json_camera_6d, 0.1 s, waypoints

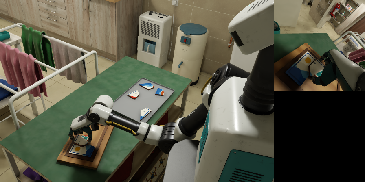R -252 218 1133, -5 80 60, -100 -6 0, 38, tips 15 10 124, 15 81 125, 7 45 63, -10 43 56, -22 42 50. Base. Camera 909, 4 -80 -60
{"arm": {"position": [-0.252, 0.218, 1.133], "rotation": [-0.030, 0.600, -0.799, -0.998, -0.055, -0.004], "gripper": 0.038, "thumb": [0.015, 0.010, 0.124], "index": [0.015, 0.081, 0.125], "middle": [0.007, 0.045, 0.063], "ring": [-0.010, 0.043, 0.056], "little": [-0.022, 0.042, 0.050]}, "base": [0.000, 0.000, 0.000]}

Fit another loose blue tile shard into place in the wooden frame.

{"arm": {"position": [-0.251, 0.220, 1.133], "rotation": [-0.030, 0.601, -0.799, -0.999, -0.049, 0.001], "gripper": 0.023, "thumb": [0.015, 0.018, 0.124], "index": [0.016, 0.072, 0.125], "middle": [0.007, 0.045, 0.063], "ring": [-0.011, 0.044, 0.055], "little": [-0.021, 0.041, 0.051]}, "base": [0.000, 0.000, 0.001]}
